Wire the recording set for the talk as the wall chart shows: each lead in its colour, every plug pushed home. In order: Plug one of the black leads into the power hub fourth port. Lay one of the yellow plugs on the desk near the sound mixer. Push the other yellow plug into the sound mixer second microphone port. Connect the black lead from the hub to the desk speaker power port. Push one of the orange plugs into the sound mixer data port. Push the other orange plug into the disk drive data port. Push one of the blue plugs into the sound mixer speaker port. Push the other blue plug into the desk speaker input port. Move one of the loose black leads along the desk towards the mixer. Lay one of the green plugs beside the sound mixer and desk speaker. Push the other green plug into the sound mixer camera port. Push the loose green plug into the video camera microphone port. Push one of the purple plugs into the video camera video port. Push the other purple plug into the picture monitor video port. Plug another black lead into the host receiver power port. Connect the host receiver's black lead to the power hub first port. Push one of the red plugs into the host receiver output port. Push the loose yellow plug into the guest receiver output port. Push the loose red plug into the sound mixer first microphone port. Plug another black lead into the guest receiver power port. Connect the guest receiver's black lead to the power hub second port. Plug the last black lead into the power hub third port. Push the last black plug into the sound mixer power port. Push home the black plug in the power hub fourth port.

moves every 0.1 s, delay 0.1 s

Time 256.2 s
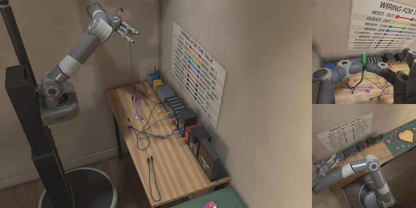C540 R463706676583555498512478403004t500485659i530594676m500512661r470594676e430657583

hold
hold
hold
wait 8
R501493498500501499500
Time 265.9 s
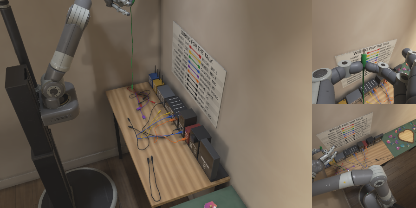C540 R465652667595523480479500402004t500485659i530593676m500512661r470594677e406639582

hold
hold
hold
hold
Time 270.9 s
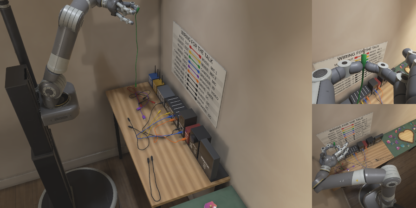C540 R474656643595516473472500404004t500485659i530595676m500512661r470594676e403633566

R516508454498505498500t500516489m500474481e493496472
R516507454498505498500t500517488m500473480e496498472
R517508454499505498500e500501471
R517508454499504498500t500514490i500498501m500477484r500499501e503504469
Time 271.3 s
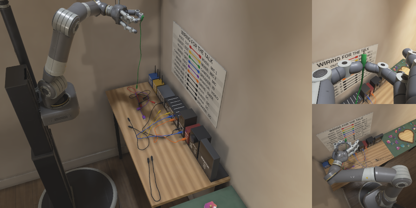C540 R481660622593511466466499406004t500485659i530595676m500512661r470594676e400632552

R516507454499504498500i500499501e506507466
R516507454t500513492m500480487e508511464
R516507454499502500500t500511493i500499500m500482489e509515460
R516507454499502501500m500483489r500499500e510519457
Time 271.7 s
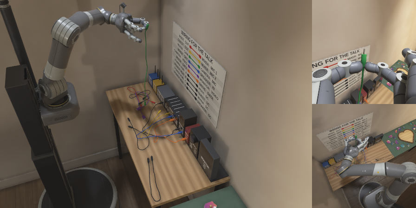C540 R488663602592509462462499407004t500485659i530594677m500512661r470594677e403636536

R516506454t500509494m500486491e510523455
R517506454500500501500t500510493i500501500m500484490e510527453
R517507453500500503500m500485491r500501500e509533451
R516507453501499503500t500511493i500501500m500483489e507539451
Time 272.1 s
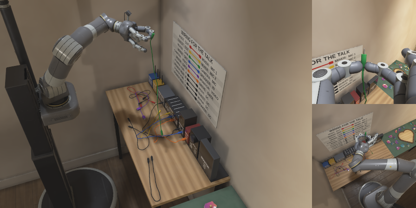C540 R496666581592511462462497408004t500485659i530593677m500512661r470593677e408647515

R516506454501498503500t500513492m500480487r500501500e505544451
R516505454500497504500t500515490m500478485e503548453
R516506453500497505500t500516489i500501499m500476483e500551457
R516506453501496505500t500518488m500474481e497553461
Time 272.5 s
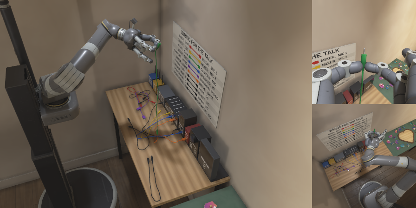C540 R503669560592518466466496406004t500485659i530594677m500512661r470594677e411666493

R516506453501496506500e495552466
R516507453501496506500t500518487e493549471
R516509455501495506500e491546476
R515511455500495506500e491545480
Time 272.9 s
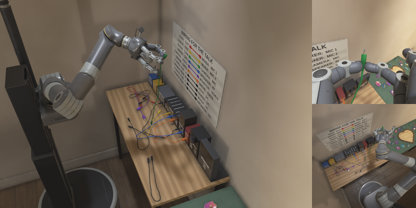C540 R510672540592527472473494404004t500485660i530595676m500511660r470594677e409689478

R514515456500495506500e490541484
R514521460500495507500e491539487
R510531471500495507500e492537490
R505541485500495507500e493533493
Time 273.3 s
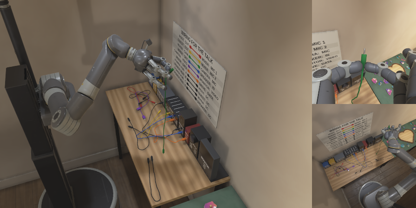C540 R517681521590537480481492402004t500485660i530595676m500511660r470594677e405707470

R500546496500496507500e491530493
R496546503500496506500e492527495
R493544506500496506500t500517488i500499501m500476484e491524496
R492540506500496506500t500517487m500475483e493522498
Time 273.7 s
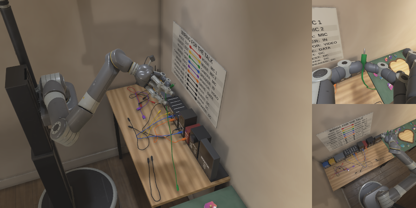C540 R516701520588546486489490401004t500485660i530595676m500511660r470594677e401721467

R494532506499497505500t500516488m500478485e494516498
R496523505499498504500t500515489m500478486r500499500e497511499
R497511503t500516488m500478485e499504500
Rt500513491i500498500m500482489r500498501e500501500
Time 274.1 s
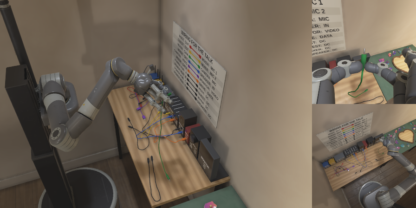C540 R514714522585551489494488401004t500485660i530594677m500511660r470593677e399730467

Rt500509493i500497501m500487493r500498501
Ri500499500m500488493r500499500
Ri500501500r500501499
Ri500502499r500502499
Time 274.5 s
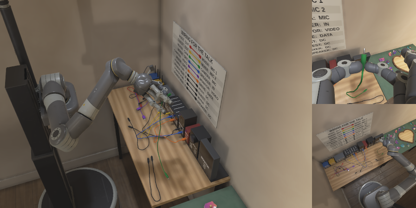C540 R514714522585551489494488401004t500485659i530592677m500511661r470591677e399730467

hold
R500499499
hold
hold
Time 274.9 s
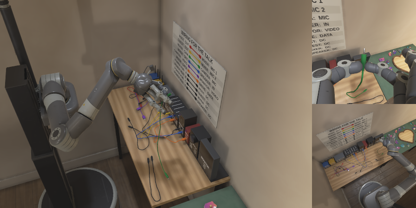C540 R514714522585551489494489401004t500485659i530593676m500512661r470594677e399730467

hold
R499509506501500503500
R498520512501501507500
R499529518501501511500e510485503
R499535522502501514500t500511492i500501500m500485491r500501500e517484507
